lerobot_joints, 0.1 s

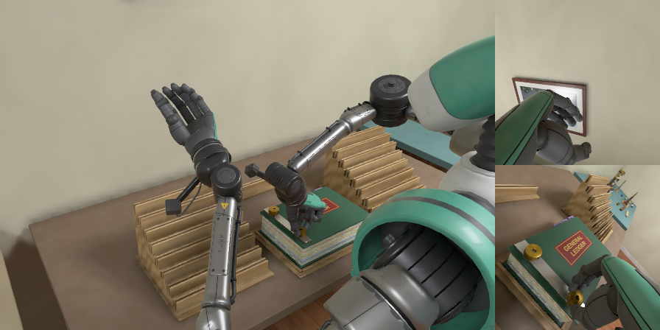R joints 105 10 -111 97 90 -107 171, 418 -45 98, 0 -1 -100, 6 -100 1, 17, tips 7 30 123, 24 58 124, 7 66 126, -10 43 56, -22 42 51. L joints 34 56 -20 129 -17 -31 -64, 560 233 469, 65 23 73, -62 71 33, 34, tips 15 -22 125, 21 -71 125, 4 -72 126, -13 -72 121, -28 -74 110. Torso joints 258. Base. Camera -67 663 738, 60 -64 -48, -72 -69 2
{"right_j1.pos": 104.7, "right_j2.pos": 10.0, "right_j3.pos": -111.0, "right_j4.pos": 96.6, "right_j5.pos": 90.3, "right_j6.pos": -106.7, "right_j7.pos": 170.8, "right_grip.pos": 18, "right_thumb_x.pos": 7.2, "right_thumb_y.pos": 30.3, "right_thumb_z.pos": 123.4, "right_index_x.pos": 24.3, "right_index_y.pos": 58.4, "right_index_z.pos": 124.2, "right_middle_x.pos": 7.0, "right_middle_y.pos": 65.9, "right_middle_z.pos": 126.5, "right_ring_x.pos": -10.0, "right_ring_y.pos": 43.1, "right_ring_z.pos": 55.7, "right_little_x.pos": -21.8, "right_little_y.pos": 41.6, "right_little_z.pos": 50.7, "left_j1.pos": 33.5, "left_j2.pos": 55.9, "left_j3.pos": -19.9, "left_j4.pos": 129.3, "left_j5.pos": -17.3, "left_j6.pos": -30.7, "left_j7.pos": -64.2, "left_grip.pos": 36, "left_thumb_x.pos": 14.9, "left_thumb_y.pos": -22.3, "left_thumb_z.pos": 124.8, "left_index_x.pos": 20.9, "left_index_y.pos": -71.2, "left_index_z.pos": 125.3, "left_middle_x.pos": 4.2, "left_middle_y.pos": -71.7, "left_middle_z.pos": 125.6, "left_ring_x.pos": -12.7, "left_ring_y.pos": -72.0, "left_ring_z.pos": 121.2, "left_little_x.pos": -27.6, "left_little_y.pos": -73.7, "left_little_z.pos": 109.6, "t1.pos": 257.8, "forward.pos": 0.0, "left.pos": 0.0, "turn_left.pos": 0.0}

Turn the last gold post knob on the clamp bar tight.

{"right_j1.pos": 104.7, "right_j2.pos": 9.9, "right_j3.pos": -110.9, "right_j4.pos": 95.7, "right_j5.pos": 92.4, "right_j6.pos": -107.1, "right_j7.pos": 172.7, "right_grip.pos": 1, "right_thumb_x.pos": 23.2, "right_thumb_y.pos": 55.3, "right_thumb_z.pos": 114.4, "right_index_x.pos": 21.9, "right_index_y.pos": 50.4, "right_index_z.pos": 120.8, "right_middle_x.pos": 5.0, "right_middle_y.pos": 46.9, "right_middle_z.pos": 117.5, "right_ring_x.pos": -10.1, "right_ring_y.pos": 43.4, "right_ring_z.pos": 55.5, "right_little_x.pos": -21.4, "right_little_y.pos": 41.6, "right_little_z.pos": 50.7, "left_j1.pos": 33.2, "left_j2.pos": 56.0, "left_j3.pos": -19.7, "left_j4.pos": 129.7, "left_j5.pos": -17.4, "left_j6.pos": -30.8, "left_j7.pos": -64.1, "left_grip.pos": 35, "left_thumb_x.pos": 15.0, "left_thumb_y.pos": -22.5, "left_thumb_z.pos": 124.8, "left_index_x.pos": 20.9, "left_index_y.pos": -71.1, "left_index_z.pos": 125.3, "left_middle_x.pos": 4.2, "left_middle_y.pos": -72.6, "left_middle_z.pos": 125.6, "left_ring_x.pos": -12.7, "left_ring_y.pos": -72.0, "left_ring_z.pos": 121.2, "left_little_x.pos": -27.6, "left_little_y.pos": -73.8, "left_little_z.pos": 109.6, "t1.pos": 258.0, "forward.pos": 0.0, "left.pos": 0.0, "turn_left.pos": 0.0}
